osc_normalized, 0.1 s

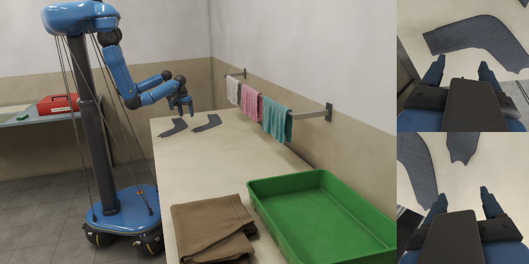R 467 -86 140, 10 2 -99, 75 -66 6, 70. L 412 147 140, 10 3 -99, -36 -93 -6, 70. Base. Camera 201 -1850 702, 17 92 -36, 97 -21 -7

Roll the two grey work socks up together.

[-0.003, 0.000, -0.051, 0.000, 0.000, 0.000, -0.49, 0.002, 0.000, -0.050, 0.000, 0.000, 0.000, -0.50, 0.000, 0.000, 0.000]
